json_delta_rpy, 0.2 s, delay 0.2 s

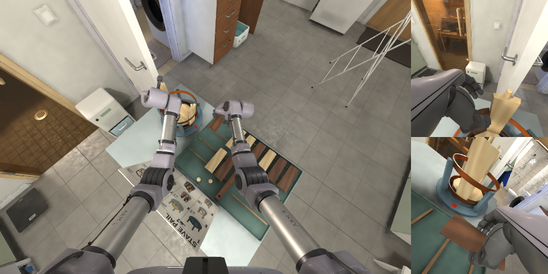R 626 -86 84, -2 -2 -100, 66 75 -2, 42, tips 15 18 124, 23 75 125, 5 75 125, -11 40 62, -27 38 56. L 696 258 211, 54 -18 -82, -14 -98 12, 46, tips 15 -16 124, 23 -77 126, 5 -77 125, -11 -41 63, -27 -37 58. Base. Head 0 69. Camera 215 0 856, 36 0 -93, 0 -100 0

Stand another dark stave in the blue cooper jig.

{"right": {"position": {"x": 25.4, "y": 8.3, "z": 37.0}, "rotation": {"roll": 6.1, "pitch": 2.3, "yaw": -10.3}, "grip": 0.29, "thumb": {"thumb_x": -0.9, "thumb_y": -4.2, "thumb_z": 1.1}, "index": {"index_x": 0.0, "index_y": 1.0, "index_z": 0.0}, "middle": {"middle_x": 0.0, "middle_y": 2.9, "middle_z": 1.3}, "ring": {"ring_x": 0.0, "ring_y": 0.5, "ring_z": -1.4}, "little": {"little_x": 0.0, "little_y": 0.0, "little_z": -1.2}}, "left": {"position": {"x": 7.1, "y": -21.7, "z": 29.8}, "rotation": {"roll": -8.1, "pitch": 2.9, "yaw": -0.4}, "grip": 0.52}}
